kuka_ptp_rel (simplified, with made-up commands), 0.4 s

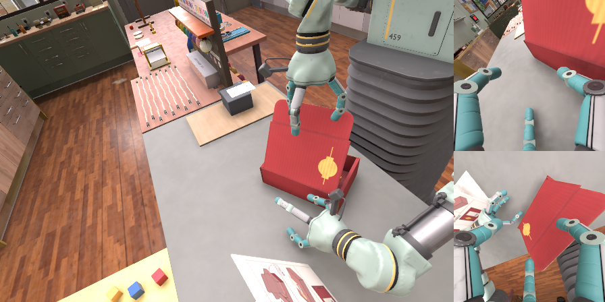R joints 115 1 -101 71 -99 100 14, 541 67 284, 13 5 -99, -91 -39 -14, 99, tips 0 -57 146, 50 29 147, -50 29 146. L joints 78 25 -119 34 -15 85 128, 642 126 65, 6 -93 -35, -100 -5 -4, 103, tips 0 60 147, 51 -30 147, -51 -30 147. Torso joints 388. Base. Camera 854 413 650, -22 -70 -68, -85 48 -23

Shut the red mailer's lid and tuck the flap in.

R: PTP_REL {A1 0.03, A2 -0.08, A3 0.01, A4 0.00, A5 -0.01, A6 0.02, A7 0.06}
R: GRIP(100.3)
L: PTP_REL {A1 -0.11, A2 -0.32, A3 0.15, A4 -0.51, A5 -0.16, A6 0.23, A7 0.04}
L: GRIP(103.1)
